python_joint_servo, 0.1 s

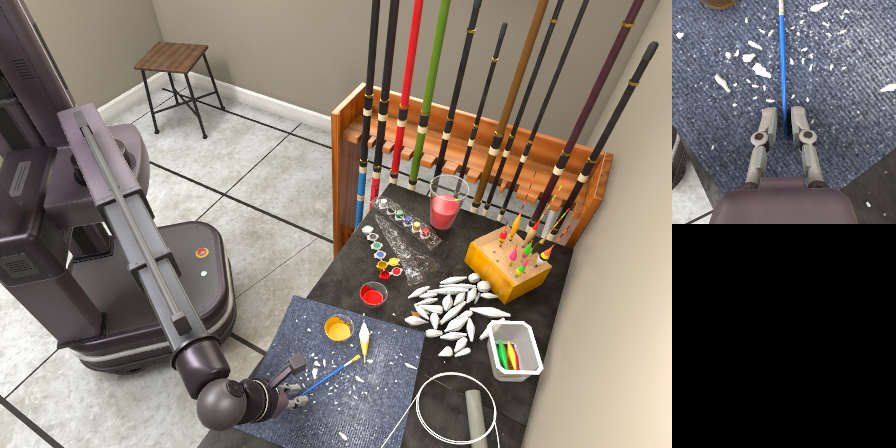R joints 71 175 175 39 -91 89, 437 -741 17, 60 22 -77, 35 -94 0, 14. Torso joints 368. Camera 428 -1068 841, 17 65 -74, 97 -26 -1
arm.servo_j([1.238, 0.175, 0.175, 0.689, -1.586, 1.549])
arm.gripper.move(0.014)
torso.move(0.368)

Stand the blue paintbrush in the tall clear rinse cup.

pass
